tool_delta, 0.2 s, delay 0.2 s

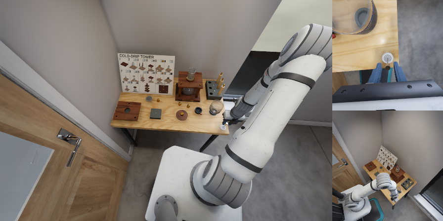R 404 770 368, 0 100 0, 100 0 -8, 31. Camera 844, 0 85 52, 100 0 0

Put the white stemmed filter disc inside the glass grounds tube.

R500500500500500500478
